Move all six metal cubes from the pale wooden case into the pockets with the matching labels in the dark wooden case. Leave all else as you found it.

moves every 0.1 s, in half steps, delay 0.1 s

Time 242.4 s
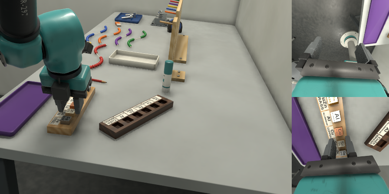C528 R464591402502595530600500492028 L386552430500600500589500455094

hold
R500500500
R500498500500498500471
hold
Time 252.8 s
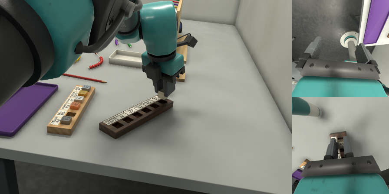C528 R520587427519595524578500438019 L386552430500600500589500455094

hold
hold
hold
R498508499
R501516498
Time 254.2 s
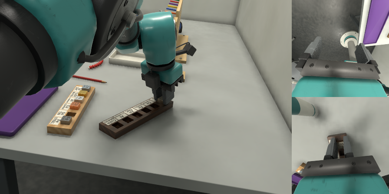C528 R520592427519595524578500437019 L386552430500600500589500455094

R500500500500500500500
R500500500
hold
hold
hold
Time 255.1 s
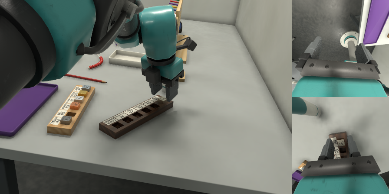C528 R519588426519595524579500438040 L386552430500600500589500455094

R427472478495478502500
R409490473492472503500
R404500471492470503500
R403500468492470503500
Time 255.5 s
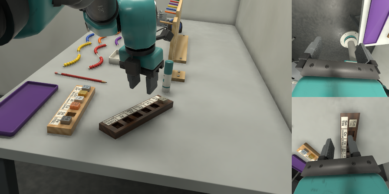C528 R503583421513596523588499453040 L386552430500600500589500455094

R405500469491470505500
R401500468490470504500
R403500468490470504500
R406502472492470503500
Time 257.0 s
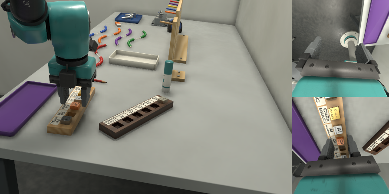C528 R465590409501599514600500493040 L386552430500600500589500455094

R500514500
R500516500
R500512500
R500506500
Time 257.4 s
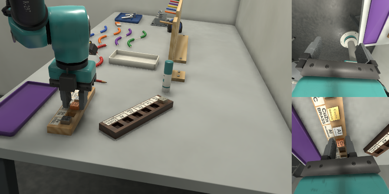C528 R465593409501599514600500493029 L386552430500600500589500455094

hold
R500500500500500500471
hold
hold
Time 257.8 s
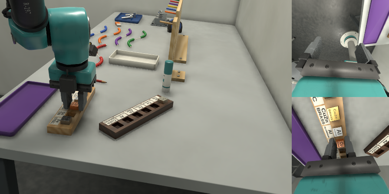C528 R465593409501599514600500493021 L386552430500600500589500455094

hold
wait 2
R500492500
R500484500
R499474502
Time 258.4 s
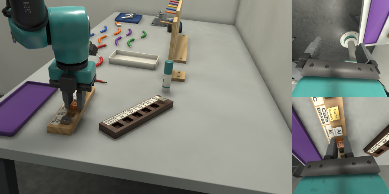C528 R465592409501599514600500493019 L386552430500600500589500455094

R504470502500502500500
R524462505500510500500
R550462510500518500500
R576476514500526500500
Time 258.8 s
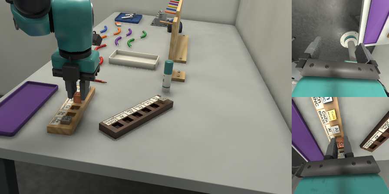C528 R468585410502599514599500488019 L386552430500600500589500455094

R592492519500532500500
R597500521500534500500
R597500521500534500500
R598502519500534500500
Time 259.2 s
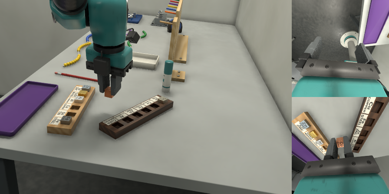C528 R488583414505599513594500465019 L386552430500600500589500455094

R600500520500534500500
R592506519501532498500
R580510516501530498500
R554520511501520498500
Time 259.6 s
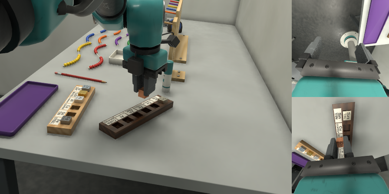C528 R508584418508599512582500443019 L386552430500600500589500455094

R527524507500510500500
R510516502
R503506499
hold
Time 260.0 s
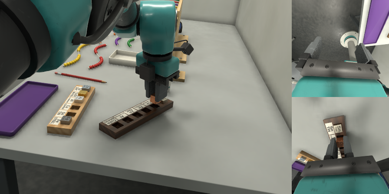C528 R514587419509599511578500437019 L386552430500600500589500455094

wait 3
R500508500
R500516500
R500520500
R500516500
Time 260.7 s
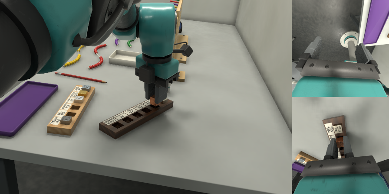C528 R514589419509599511578500437019 L386552430500600500589500455094

R500514500
R500512500
R500508500
hold
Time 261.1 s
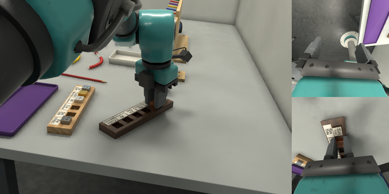C528 R514593419509599511578500437019 L386552430500600500589500455094

hold
R500502500500500500510
hold
hold
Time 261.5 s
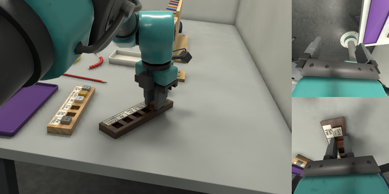C528 R514593419509599511578500437025 L386552430500600500589500455094

hold
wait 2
R500482500500500500511
R496466498
R479456489498494499500
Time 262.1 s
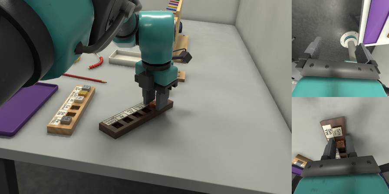C528 R514592419509599511578500437033 L386552430500600500589500455094

R457460478496486500500
R434472466495476502500
R419490456494472504500
R411498452494470504500
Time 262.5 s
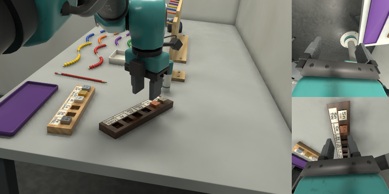C528 R506584414507599510584499446040 L386552430500600500589500455094

R411500452492470503500
R410500452492468503500
R411500452492468503500
R412500451492470503500
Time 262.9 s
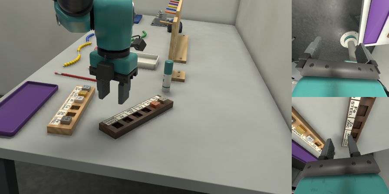C528 R486584404503600506594499466040 L386552430500600500589500455094

R413500453494472504500
R425510460495474502500
R443522470495480502500
R469532481497488503500
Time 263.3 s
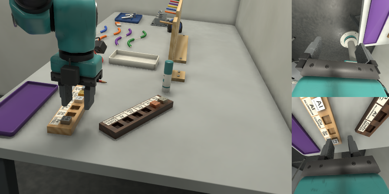C528 R468585394501600502599499488040 L386552430500600500589500455094

R484532491
R496518498
R498506499
hold
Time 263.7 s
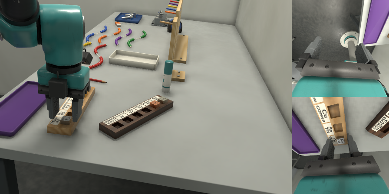C528 R463591391500600500600500493040 L386552430500600500589500455094

hold
hold
R502508501499500497489
R501514498
R501516498
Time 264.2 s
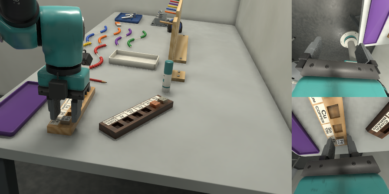C528 R464592391501600500600499493031 L386552430500600500589500455094

R500514500
hold
R500502500
R500500500500500500471
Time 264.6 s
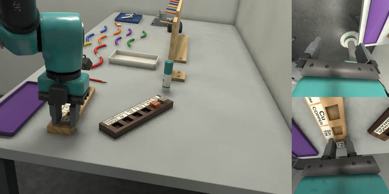C528 R464594391501600500600499493029 L386552430500600500589500455094

hold
hold
hold
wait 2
R500492500
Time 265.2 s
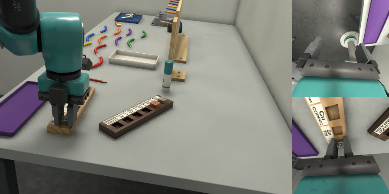C528 R464594391501600500600499493019 L386552430500600500589500455094

R500482500
R500474500
R504470502
R523464512500508500500
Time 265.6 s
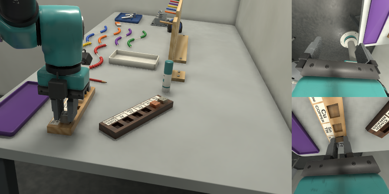C528 R464590391501600500600499493019 L386552430500600500589500455094

R545464521500518500500
R569476531500526500500
R583492539500532500500
R591500542500536500500
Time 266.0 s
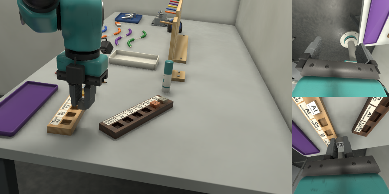C528 R475584396501600500598499478019 L386552430500600500589500455094

R589500541500536500500
R589500541500534500500
R589502541500534500500
R583506539500532500500
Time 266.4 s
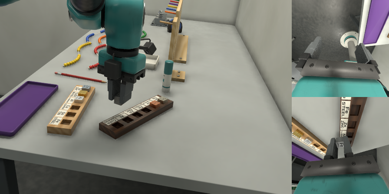C528 R495584406500600499588500453019 L386552430500600500589500455094

R575512533501528498500
R549520523501520498500
R525524513500510500500
R508516506
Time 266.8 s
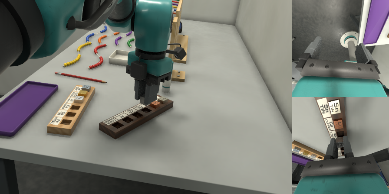C528 R508587412500600499578500438019 L386552430500600500589500455094

R504506502
hold
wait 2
R500508500
R501516498
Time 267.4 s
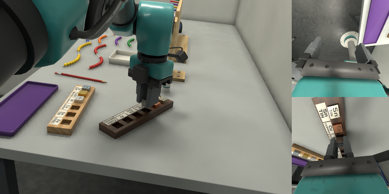C528 R509588412500600499578500437019 L386552430500600500589500455094

R501520498
R500516500
R500516500
R500516500
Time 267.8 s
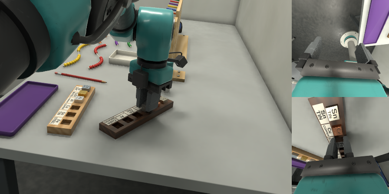C528 R509592412500600499578500438019 L386552430500600500589500455094

hold
hold
R500502500502500501510
hold
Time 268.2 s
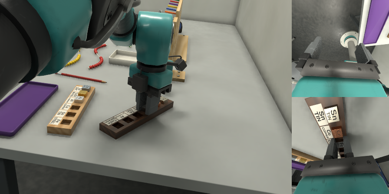C528 R509594412500600499578500438019 L386552430500600500589500455094

hold
hold
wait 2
R498486499500500500511
R495468502
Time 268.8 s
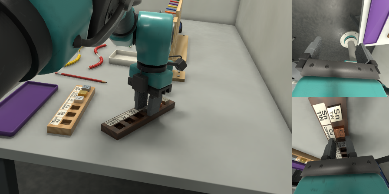C528 R509594412500600500578500438029 L386552430500600500589500455094

R480450511501492498500
R463448521503484499500
R439464533505474498500
R421486543508466497500
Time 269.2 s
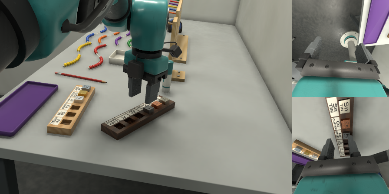C528 R504585414500600501582500442040 L386552430500600500589500455094

R410500549508464497500
R413500548510464498500
R408500549510462498500
R414502546508464497500
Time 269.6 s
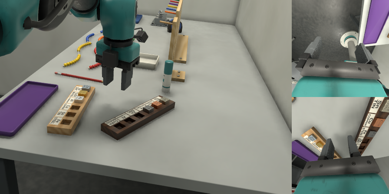C528 R486583424502600507594501466040 L386552430500600500589500455094

R420510542508468497500
R434518533507472499500
R459528522504482500500
R480536511503492499500
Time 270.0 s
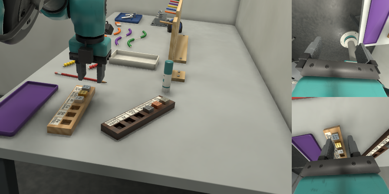C528 R469585433501599513599500490040 L386552430500600500589500455094

R494522504
R500508500
hold
hold
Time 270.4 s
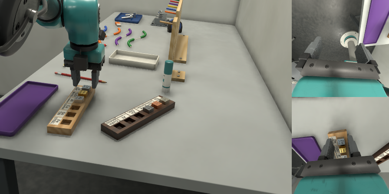C528 R466590434501599514600500493040 L386552430500600500589500455094

hold
R500506500500500500489
R503514499
R503516499
R502512501
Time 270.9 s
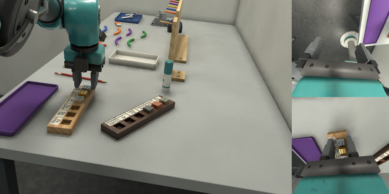C528 R467591434501599514600500493029 L386552430500600500589500455094

R500508500
hold
hold
R500498500500500500471
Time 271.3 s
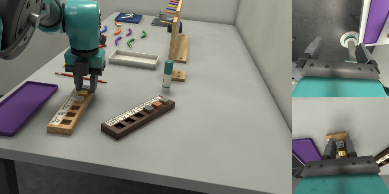C528 R467593434501599514600500493029 L386552430500600500589500455094

hold
hold
hold
hold
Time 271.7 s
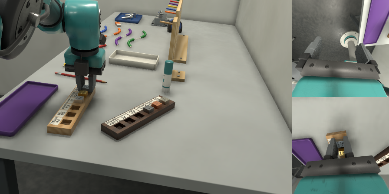C528 R467593434501599514600500493019 L386552430500600500589500455094

hold
R500492500
R500484500
R500474500
R503470499500502500500
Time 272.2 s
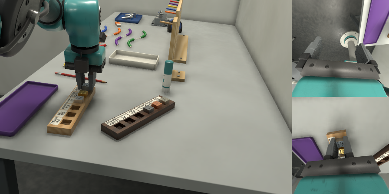C528 R467591434501599514600500493019 L386552430500600500589500455094

R519464486500510500500
R538466470500518500500
R557476456500526500500
R567492448499532502500
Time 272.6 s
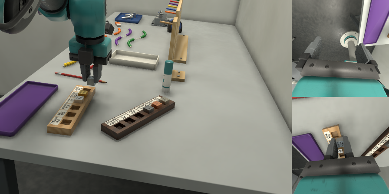C528 R473584430503599514599500484019 L386552430500600500589500455094

R573498444500534500500
R574500442498534499500
R571500443498534499500
R571500445500534500500
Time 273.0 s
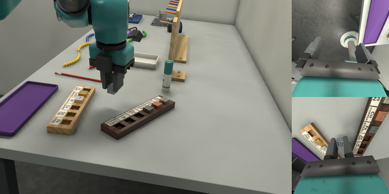C528 R488583418506599513591500459019 L386552430500600500589500455094

R565502449500532500500
R560508454500530500500
R542518467500520500500
R522524483498510499500
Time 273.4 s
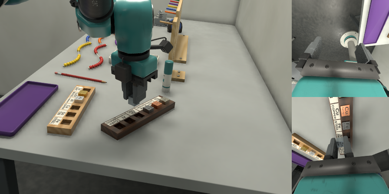C528 R502585407509599512579500439019 L386552430500600500589500455094

R507518494
hold
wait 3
R503500497
R509498495
